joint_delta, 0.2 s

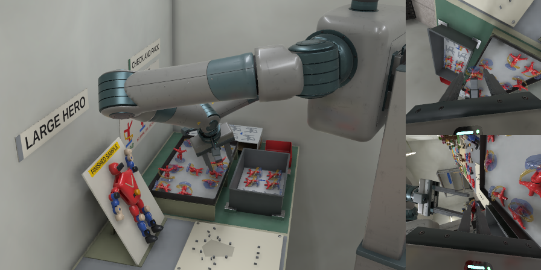R joints 56 22 -90 55 -38 91 -10, 476 -46 158, -71 66 -25, -5 -40 -91, 13. L joints 80 31 -120 123 -141 37 79, 449 -8 179, 12 -55 -83, 61 70 -37, 61. Torso joints 911. Base. Camera -278 1175 907, 51 -75 -41, -82 -57 2

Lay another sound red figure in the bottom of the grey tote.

R500500500500500500500497 L472477504467482498505500 B500500500
